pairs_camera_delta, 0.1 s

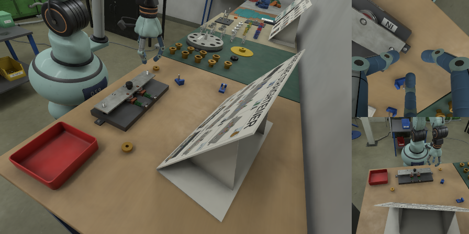R -109 -234 704, -12 71 69, 35 -62 70, 39, tips 0 -27 146, 24 14 146, -24 14 146. Base. Camera 423, 12 -72 -68

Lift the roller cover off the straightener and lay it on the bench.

position x=-15 y=+27 z=-31 rotation rx=-1.3 ry=+6.1 rz=+6.4 thumb thumb_x=+0 thumb_y=+0 thumb_z=+0 index index_x=+0 index_y=+0 index_z=+0 middle middle_x=+0 middle_y=+0 middle_z=+0 | base forward=+0 left=+0 turn_left=+0.0
